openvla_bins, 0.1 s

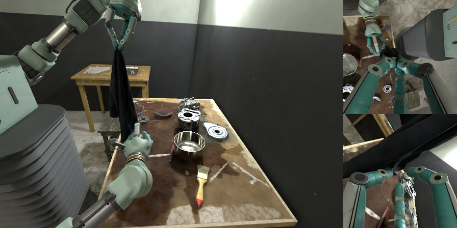R -133 71 629, -14 -48 87, 88 -46 -11, 30, tips 0 -23 147, 20 11 146, -20 11 146. L -168 -218 487, -29 95 9, -80 -18 -57, 0, tips 0 2 145, 6 -7 150, -7 -3 149. Camera 556, 5 -86 -51

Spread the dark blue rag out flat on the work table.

127 128 128 128 128 122 53 128 128 128 128 128 128 128 128 128 128 128 128 128 128 128 88 128 128 128 128 128 128 128 128 128
